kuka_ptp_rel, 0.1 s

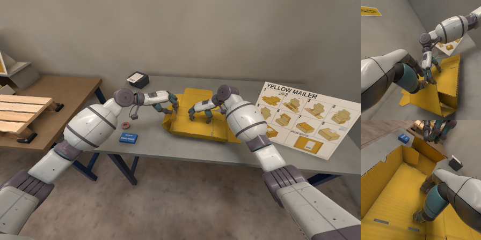R joints 51 19 -28 77 60 -79 -53, 746 -82 822, 0 0 -100, 25 97 0, 76, tips 19 9 153, 29 106 154, 6 103 154. L joints 44 39 -33 101 86 -46 -41, 697 86 955, 23 -44 -87, -40 77 -50, 14, tips 25 -43 152, 30 -77 155, 6 -77 154. Torso joints 525. Base. Head 3 49. Camera 153 5 1498, 65 4 -75, 6 -100 0

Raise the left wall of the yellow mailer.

R: GRIP(72.5)
L: PTP_REL {A1 -0.25, A2 -0.95, A3 -0.68, A4 -0.18, A5 -1.34, A6 0.70, A7 0.44}
L: GRIP(17.7)
SET_base({forward 0.0, left 0.1, turn_left 0.04})
